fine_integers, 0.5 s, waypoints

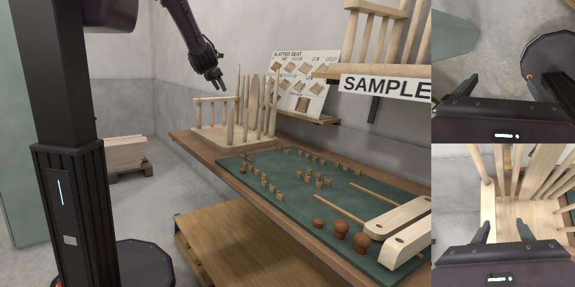R 621 -317 1026, 39 -41 -82, -72 -70 0, 58. L 188 270 758, -1 23 -97, -29 -93 -21, 110. Base. Camera -689 -572 1162, 93 19 -32, 21 -98 3
62109,-31694,102559,25753,-10871,7993,5837,18779,26977,75772,-28841,4287,610,11000,0,0,0

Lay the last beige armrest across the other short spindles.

48729,-44435,103540,25126,-10248,9259,5837,18737,26916,75811,-28833,4287,605,11000,5,9,2
